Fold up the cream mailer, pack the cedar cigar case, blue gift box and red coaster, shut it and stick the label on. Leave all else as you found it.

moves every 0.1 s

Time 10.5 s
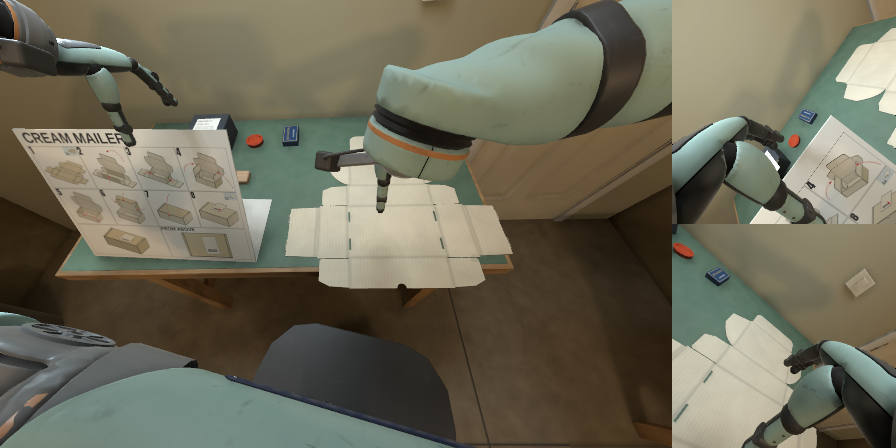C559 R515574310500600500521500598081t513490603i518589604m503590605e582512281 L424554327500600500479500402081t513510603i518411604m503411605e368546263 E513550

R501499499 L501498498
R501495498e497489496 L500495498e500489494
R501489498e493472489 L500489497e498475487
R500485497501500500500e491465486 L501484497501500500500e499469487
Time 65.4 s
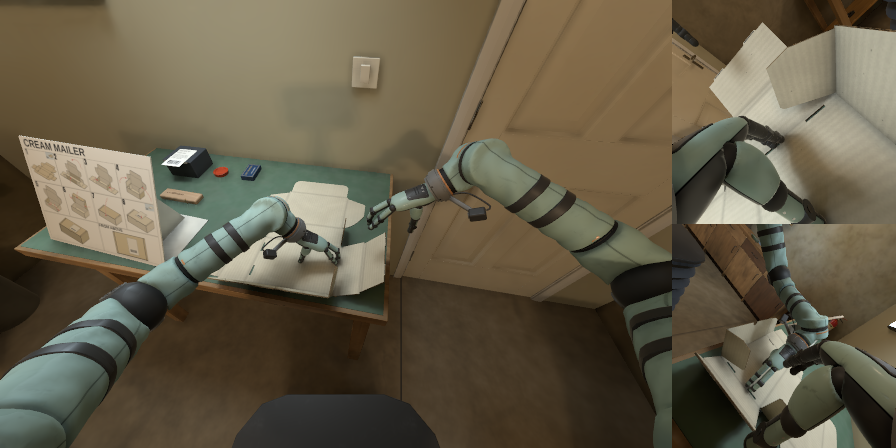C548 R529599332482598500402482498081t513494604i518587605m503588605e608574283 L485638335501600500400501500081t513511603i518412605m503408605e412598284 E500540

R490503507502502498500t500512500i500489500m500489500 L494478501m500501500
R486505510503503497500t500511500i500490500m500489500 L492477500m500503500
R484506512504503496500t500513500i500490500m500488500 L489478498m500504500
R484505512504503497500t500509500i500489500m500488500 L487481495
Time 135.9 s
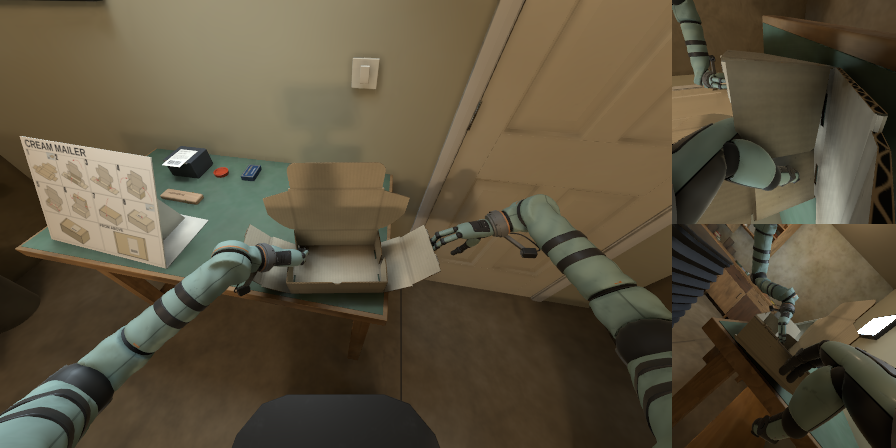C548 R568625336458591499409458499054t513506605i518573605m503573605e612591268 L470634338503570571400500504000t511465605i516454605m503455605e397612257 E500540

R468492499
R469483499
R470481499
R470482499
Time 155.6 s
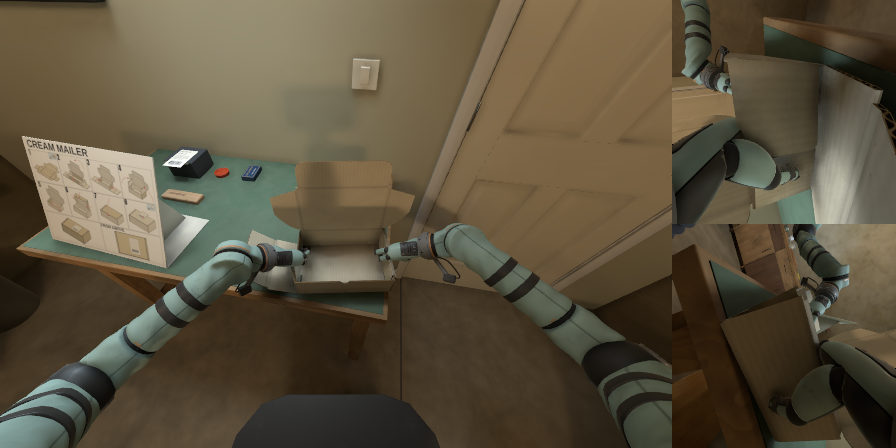C548 R532636337475588540403477489005t510532603i518549604m504550604e606602265 L471634339504570571400501505000t513463604i517453605m503453606e398612258 E500540

R502513499
hold
Lt507483492m501511494
hold
hold
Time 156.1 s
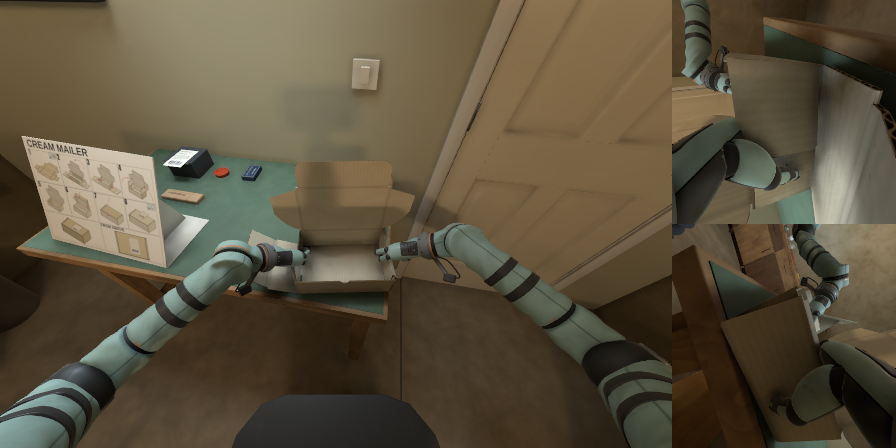C548 R532636337475588540403477489005t510532603i518549604m504550604e606602265 L471634339504570571400501505000t513463604i517453605m501453606e398612258 E500540

R502507499t504507498i499495498 Lt507485494i500511496m502509496
R502503498 Lt506487495i500510496m502508496
R501502498t504506499 Lt506489496i500509497
R501502498i500496499 Lt506490496
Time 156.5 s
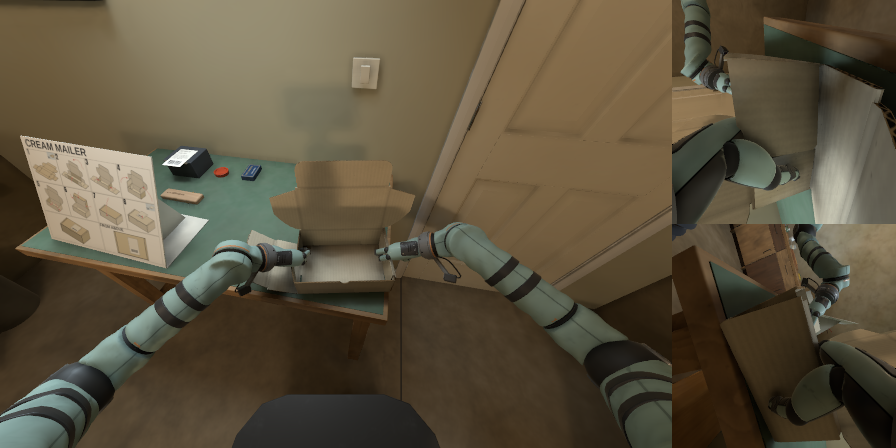C548 R532635336475588540403478488006t510531603i517549604m504551604e606602264 L471634338504570571400501505000t513463604i517453605m502453606e398612257 E500540

R501502498t503506498m500499500 L497503501501500501500t505490497i500508497
R500501498m501500500 L497503501502500501500t505491497m502508497
R499502498m500500499 L497503500503499501500
R498502498m500500499 L497504500504499500500t504491497m501509496
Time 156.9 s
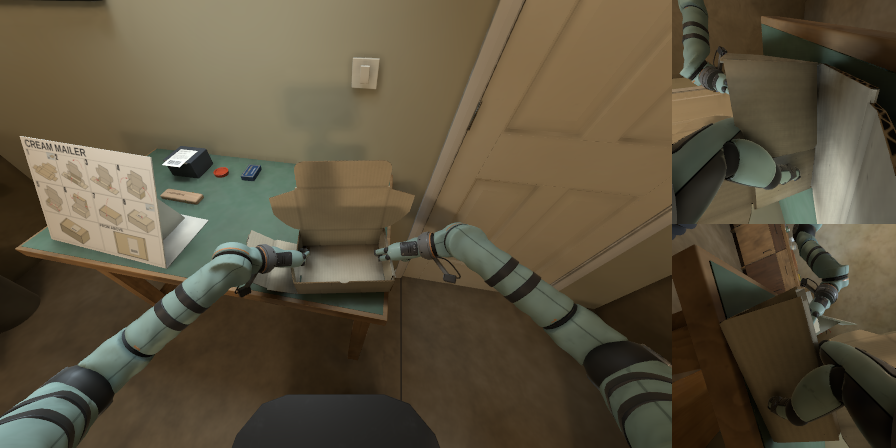C548 R531635336474588541403477488007t510531603i518549605m504551604e606602264 L471634338503568573400500504000t513464605i517453605m504453606e397612256 E500540

L497504500504500500500
R497502498m500500501 L497505500505500501500
R496502498 L497505499506499501500
R496502498 L498506499506499501500t500489496i500506498m501506498
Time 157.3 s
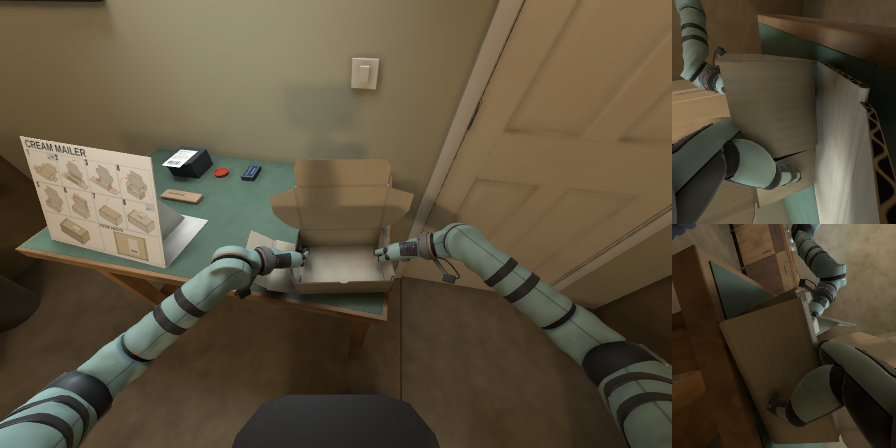C548 R531635336474587541404477487008t510529603i518548604m504551604e606602264 L470633338503565576400499504000t513465605i517455605m503454606e397613255 E500540

R495502498 L498506499507500500500m501505498
R495502498t503507498i500499499 L498507499507500500500
R495502498 L498508498507500500500
R495502498 L498508498507500500500
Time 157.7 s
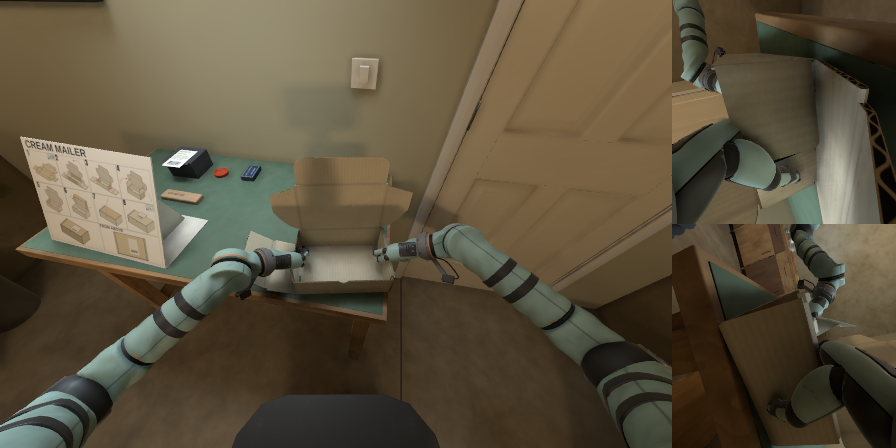C548 R530635336473587541404477487009t510528603i518548604m504551605e605602264 L470633338502562578400499504000t512466605i518455605m504454606e397614254 E500540

R495502499i500499500
R495502499
L498508499507501500500
hold
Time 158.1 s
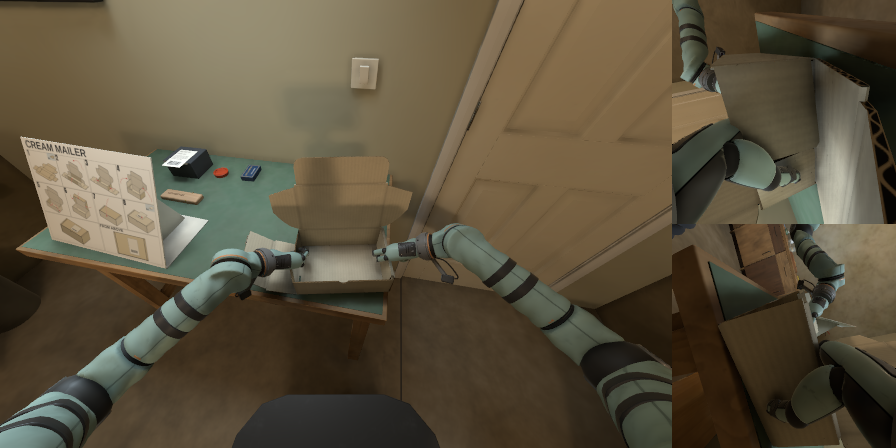C548 R530635336473587541404476487010t510527604i518549604m504551605e605603264 L470633338503562579400499504000t512466605i518455605m504454606e397614254 E500540

hold
R497501500t504510498 L498506498505499500500
R498501500500499499500i500498499m500499499 L499505498504498500500t502487495i499506498
R499500500t504510497 L500505498503498499500
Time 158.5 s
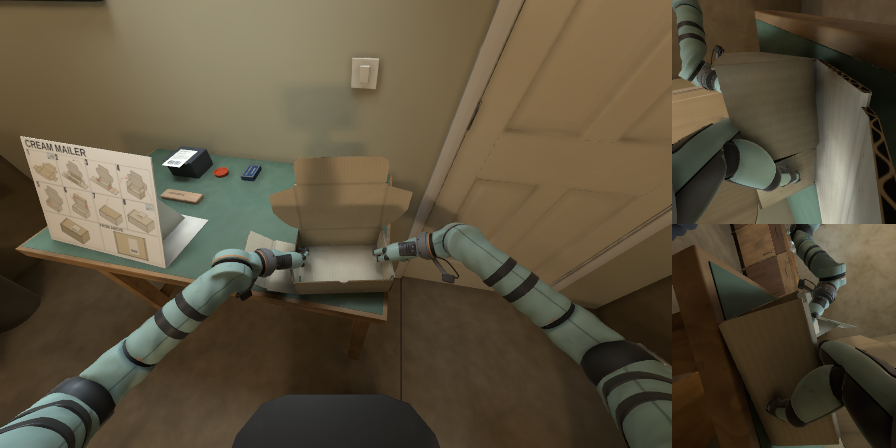C548 R530635336473587541404477486009t510528604i518549604m504550604e605602264 L471633338501563578400499502000t512465605i518455605m504454606e398615253 E500540

R500499501 L501505497501497499500m500506497
R501499501499500499500t503511497 L502505497501496500500
R502499501t502510497 L503505498501497500500
R502498500500499500500i499497499 L504505498501498500500
